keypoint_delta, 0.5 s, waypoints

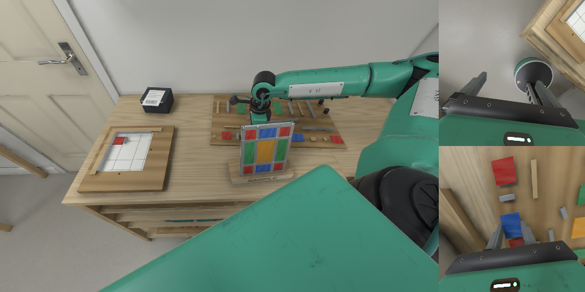R 138 501 463, 0 100 0, 3 0 100, 39. L -509 274 28, 0 100 0, 88 0 47, 110. Base. Head -28 52. Camera 548, 0 79 62, 100 0 0

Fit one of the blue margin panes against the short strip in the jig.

R417445496500500512499499492 L500500500501500499501500499 B500500500
